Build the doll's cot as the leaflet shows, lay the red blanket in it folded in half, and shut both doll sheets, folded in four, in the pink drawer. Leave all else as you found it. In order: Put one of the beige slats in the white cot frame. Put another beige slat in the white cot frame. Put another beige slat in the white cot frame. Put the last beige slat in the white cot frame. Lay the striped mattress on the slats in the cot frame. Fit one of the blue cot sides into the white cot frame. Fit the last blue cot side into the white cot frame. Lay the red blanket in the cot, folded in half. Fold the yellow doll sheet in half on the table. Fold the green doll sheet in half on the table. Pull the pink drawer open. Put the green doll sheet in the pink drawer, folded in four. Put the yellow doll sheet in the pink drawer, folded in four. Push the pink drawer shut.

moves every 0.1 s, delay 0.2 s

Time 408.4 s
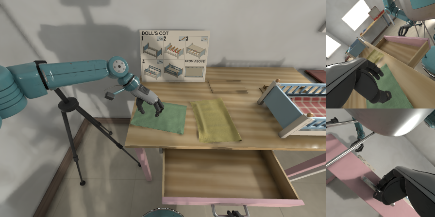C549 R560653254500550587501413550003t516537624i522554625m505555625e606597209 L485611340500600500402500518046t515484624i521423626m504423625e411546300 E500549

R500500484e497498489
R500500485e496498488
R500500485e496497489
R500500490e497498493
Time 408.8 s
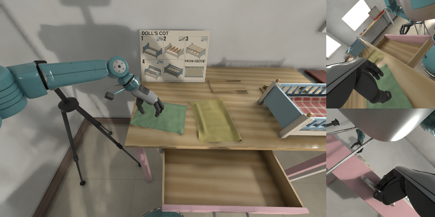C549 R560653248500550587501413550003t516537624i522554625m505555625e605597204 L485611340500600500402500518046t515484624i521423626m504423625e411546301 E500549

R500500494
hold
hold
hold
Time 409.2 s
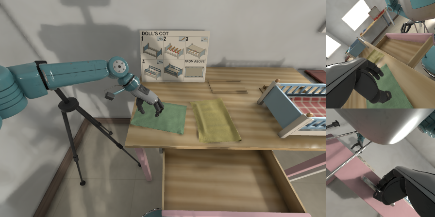C549 R559654245500550587501413550003t516537624i522554625m505555625e604596202 L485611340500600500402500518046t515484624i521423626m504423625e411547301 E500549

Rt500508497i499493497m500497498
Rt500501500i500499500m500499500
Rt500499500i500501500m500501500
Rt500498500i500501500m500501500
Ri500501499m500502499
Rt500497499i500502499m500502499
Rt500492500i500510499m500509499
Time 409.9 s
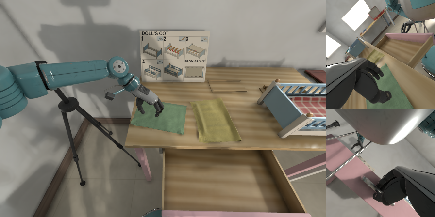C549 R559654244500550587501413550008t516535624i522557626m505558626e603596201 L485611340500600500402500518046t515484624i521423626m504423625e411547301 E500549

Rt500486500i500517499m500513499
Rt499489500i499515499m500513500
Rt499494500i499507500m499507500
Rm499502501
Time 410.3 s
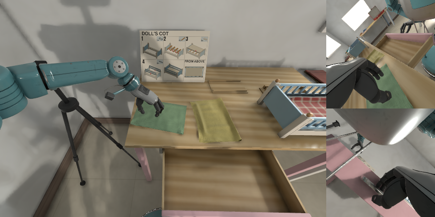C549 R559654244500550587501413550029t516525624i522569625m505568624e603596201 L485611340500600500402500518046t515484624i521423626m504423625e411547301 E500549

Ri500498501
hold
hold
R500497495
R500494490e501495491
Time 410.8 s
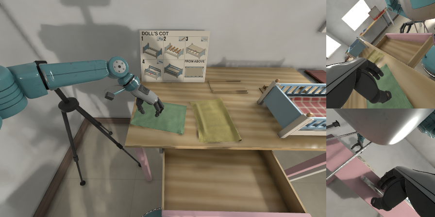C549 R559654244500550587501413550036t515521624i521572625m504572625e603596201 L485611340500600500402500518046t515484624i521423626m504423625e411547301 E500549

R500493488e501493489
R501492489e502493490
R503489492499499500500
R504485494497497499500
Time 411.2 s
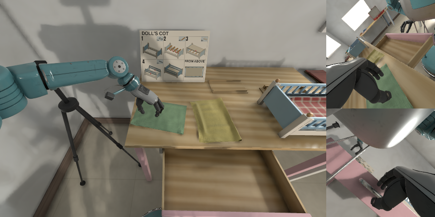C549 R559651240500550587501413550036t515521624i521572625m504572625e604595199 L485611340500600500402500518046t515484624i521423626m504423625e411547301 E500549

R508478500495495499500
R511472506493492499500
R513470512492491500500
R511472513492492500500
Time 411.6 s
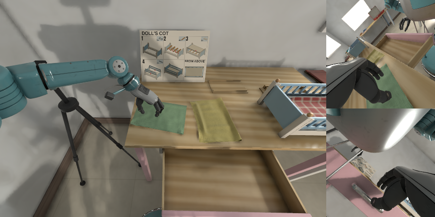C549 R562643239496555583497417555035t515521624i521572625m504572625e610588198 L485611340500600500402500518046t515484624i521423626m504423625e411546301 E500549

R506483508495495500500
R502494503499498500500
hold
hold
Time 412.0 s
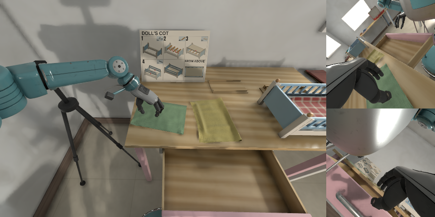C549 R565635242489563577491422563035t515522624i521572625m504572625e623575206 L485611340500600500402500518046t515484624i521423626m504423625e411546301 E500549

hold
hold
Re501502505
Re501504509
R501498503499499500500t500496501i500504500m500504500
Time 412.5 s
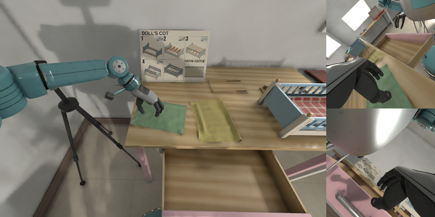C549 R565634243489562577491422562035t515522624i521572625m504572625e623575206 L485611340500600500402500518046t515484624i521423626m504423625e411546301 E500549

R503490513496495498500t500495501i500505500m500505500
R504482525492490497500
R502482536490487496500
R498485542490487496500
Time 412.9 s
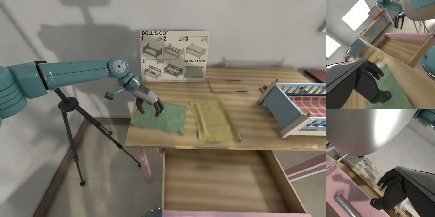C549 R566633245487564575489423563041t515519625i521575626m504575625e625573211 L485611340500600500402500518046t515484624i521423626m504423625e411546301 E500549

R496486544490487495500
R496487545490486495500
R496487546490486495500
R496487546490487496500
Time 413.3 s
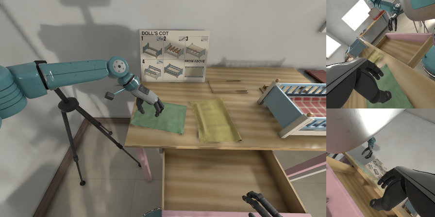C549 R565627261479576562471435570045t515517625i521577625m504577625e633555224 L485611340500600500402500518046t515484624i521423626m504423625e411546301 E500549

R496487545490487496500
R495488545490487495500
R492490545491487494500
R490492541493489494500
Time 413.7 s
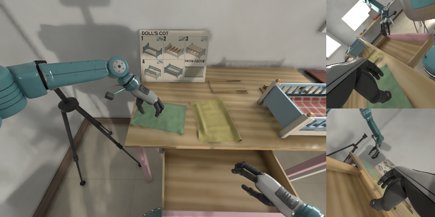C549 R563622280474586545453448572045t515517625i521577625m504577625e634539233 L485611340500600500402500518046t515484624i521423626m504423625e411546301 E500549

R490495528496492496500
R492497516499495498500
R494499511500497498500
R494500510500498498500
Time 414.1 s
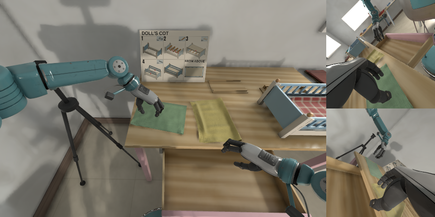C549 R560619295475592531438460568045t515517625i521577625m504577625e634539234 L485611340500600500402500518046t515484624i521423626m504423625e411546301 E500549

R494501510500498498500
R494500511500498498500
R495499511500498498500
R494499512500498498500
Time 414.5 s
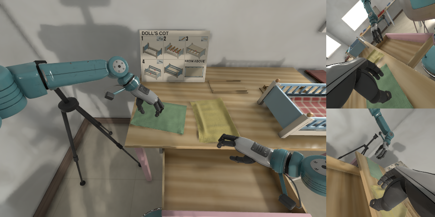C549 R557618300476592530435462565045t515517625i521577625m504577625e634544235 L485611340500600500402500518046t515484624i521423626m504423625e411546301 E500549

R491499515500496497500
R489500517500495497500
R488500519500495496500
R488499520499495496500e492526516
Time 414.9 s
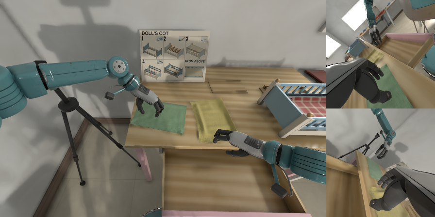C549 R555618305478593529431464563045t515517625i521577625m504577625e633553235 L485611340500600500402500518046t515484624i521423626m504423625e411546301 E500549

R484499527499493495500
R479499535499491493500
R475498540500489492500
R475498541500489492500
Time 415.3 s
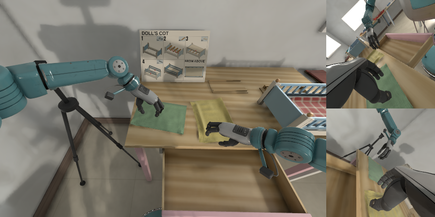C549 R550618313481594527425468559045t515517625i521577625m504577625e630565242 L485611340500600500402500518046t515484624i521423626m504423625e411546301 E500549

R475497540500490492500
R475497540500490492500
R475498541499490492500 L503504501
R475498541499490493500 L505509501
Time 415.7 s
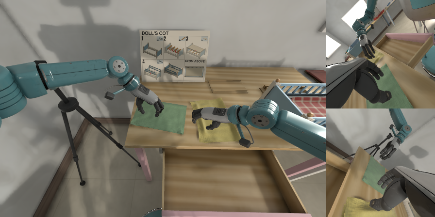C549 R539617332489597523413479545045t515517625i521577625m504577625e618576262 L485611340500600500402500518046t515484624i521423626m504423625e411546301 E500549

R476498541500490493500 L507512502
R476499540500490492500 L506512502
R474500538500490492500 L507512502
R472501535500491492500 L507511502
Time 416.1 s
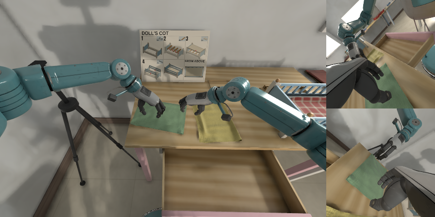C549 R529617349496598520405490531045t515517625i521577625m504577625e602577281 L487614340500600500402500518046t515484624i521423626m504423625e413548301 E500549

R473503528501494495500 L507511502
R476505520501498498500 L507511502
R477506514 L506511502
R476507512 L506511502
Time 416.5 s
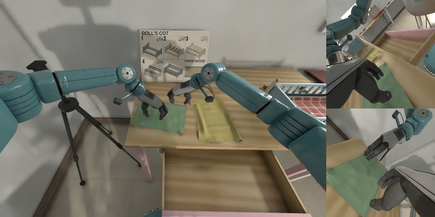C549 R518617363503598520402500518045t515517625i521577625m504577625e582573295 L490619341500600500402500518046t515484624i521423626m504423625e417552302 E500549

R475509511e472492508 L504508501
R474509511e470491507
R474508510
R475509509 L500501500
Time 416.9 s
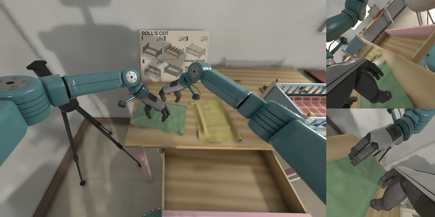C549 R508620369504598520402500518045t515517625i521577625m504577625e569571299 L492623342500600500402500518046t515484624i521423626m504423625e420555302 E500549

R484511506 L500506501
R493515503 L500513500e504505500
R499518501 L500518500e505507500
R500518500 L500517500
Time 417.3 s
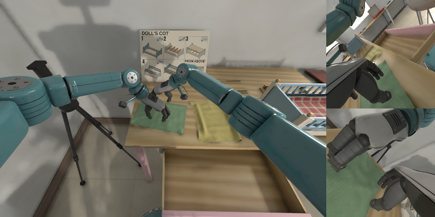C549 R499624372504598520402500518045t515517625i521577625m504577625e556569300 L492624342500600500402500518046t515484624i521423626m504423625e420555302 E500549

R500514500 L500514500
R500508500 L500509500
R500506500 L500506500
R500505500 L500505500
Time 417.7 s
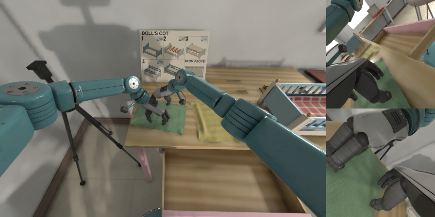C549 R498631373504598520402500518045t515517625i521577625m504577625e552570299 L492631342500600500402500518046t515484624i521423626m504423625e422559302 E500549

R500504500
L500502500
hold
R501503500i500502500
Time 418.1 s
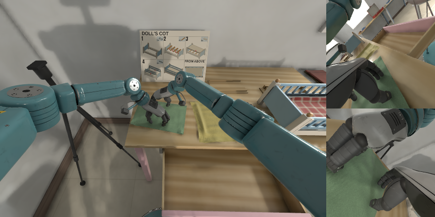C549 R498633373503598521402499518045t515517625i521576625m504577625e550571299 L492633342500600500402500518046t515484624i521423626m504423625e423560302 E500549

hold
Rt500507499i500496500m500495500 Lt500495500i500505500m500505500
hold
Rm500495500 L500503500t500495500i500506500m500505500
Rt500504500i500495500m500495500 Lt500496500i500506500m500505500
Rm500495500 Lt500496500i500506500m500505500
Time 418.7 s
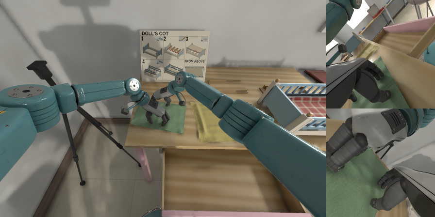C549 R498633373503598521402499518041t515519624i521576625m504575625e550571299 L492633342501600500402501518042t515482624i521424626m504425625e423560302 E500549

Rt500503500i500495500m500495500 Lt500496500i500506500m500505500
Rt500503500i500495500m500495500 Lt500496500i500506500m500505500
Rt500503500i500494500m500495500 Lt500496500i500506500m500505500
Rt500503500i500494500m500495500 Lt500496500i500506500m500505500
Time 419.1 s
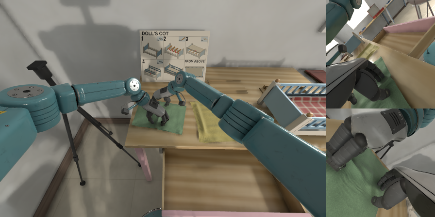C549 R498633373503598521402499518032t515524624i521574626m504569625e550571299 L493633342501600500402501518032t515477624i521430626m504431625e423560302 E500549

Rt500503500i500493500m500495500 L498503501t500495500i500507500m500505500
Rt500504500i500493499m500495500 Lt500495500i500507500m500505500
Ri500492499m500495500 Lt500495500i500507500m500505500
R502502500t500503500i500492499m500494500 L499501500t500495500i500507499m500505500
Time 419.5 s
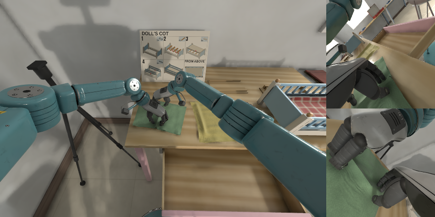C549 R497632373503598521402499518024t515528624i521571626m504563625e550571299 L493633342501600500402501518022t515473624i521436626m504437625e423560302 E500549

R502498500t500503500m500494500 L499498500t500495500i500508499m500505500
R502494500t500504500i500495500m500494500 L499494500t500495500i500507500m500505500
R500490500t500504500i500495500m500494499 L500490500t500495500i500505500m500506500
R500490500t500504500m500494499 L500489500t500495500i500506499m500506500
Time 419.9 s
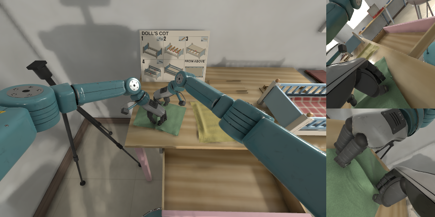C549 R498632373503598520402499518012t515532624i521562625m504555626e551571299 L492633342500600500402500518008t515467625i521445626m504443626e422560302 E500549

R500491500t500504500i500495500m500495500 L500490500t500494500i500506498m500506500
R500491500t500504500i500495500 L500490500t500493499m500505499
R500490499t500504500i500495500 L500490500t501490497i499507498
R500490500t500504500i500494500e506494503 L500490500t502476491i497516493m501508496
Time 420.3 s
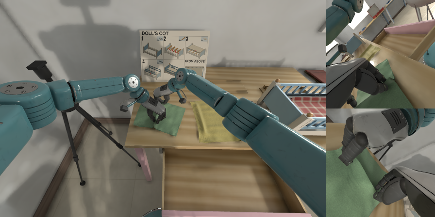C549 R498628373504598521402500518001t516536624i521557625m504548625e553570300 L492628342500600500402500518000t515465625i522450626m504450626e421557302 E500549

R500491500t500505500i500494500 L500491500t504465483i496524488m501512493
R500493500t500509497i500494497m501500498 L500493500t505460479i495525486m501513492
Rt501511496i499493497 L500496500500501500500
Rt501517493i499490495m501498497
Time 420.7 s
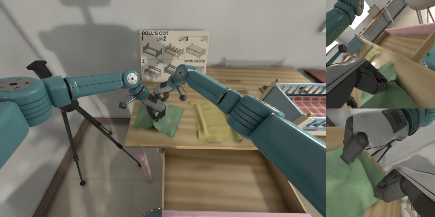C549 R498625373504598521402500518000t516540625i521552626m504547626e556568301 L492625342500600500402500518000t515464626i523451625m505452626e420555303 E500549

Rt503525488i498483492m500493496
R500500500t502517493i499487495m500496498
Rt501507497i499494498m500499499
Rt500499500i500499500m500501501
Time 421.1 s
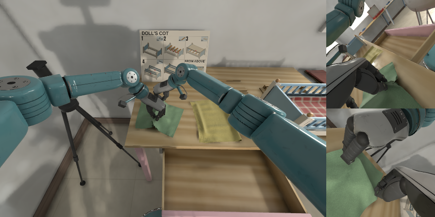C549 R498623373504598520402500518000t515543623i521551625m505548624e556568301 L492623342500600500402500519000t515463625i522451625m504453625e420555303 E500549

R500497500m500501500 L500498500
R500491500t500500499 L500491500e499491501
R500486500t500501499 L500486500
R500484500 L500484500
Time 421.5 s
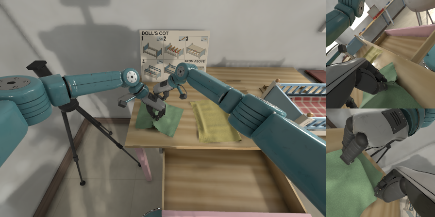C549 R498622373504598520402500518000t515542624i522552626m504549625e556568301 L492622342500600500402500519000t515463625i522451625m504453625e420555303 E500549

R500484500 L500484500
R500484500 L500483500
R500485499 L500484500
R500484499t500502500i499498499 L500485499
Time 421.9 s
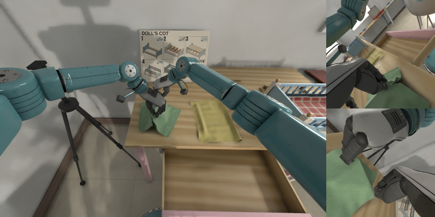C549 R498616373504598521402500518000t515542623i522551626m504549624e558565301 L492616342500600500402500519000t515463625i522451625m504453625e419550303 E500549

R500484499 L500484498
R500483498 L500483498
R500482496 L500482497
R500481495 L500481495e495486499
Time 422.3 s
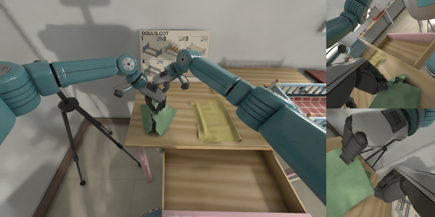C549 R498609372504598520402500518000t515542624i521551626m504549624e560563302 L492609341500600500402500519000t515463625i522451625m504453625e417547303 E500549

R500480495 L500480495e496484499
R500480494 L500480494
R500480493 L500480493
R500480493 L500480493
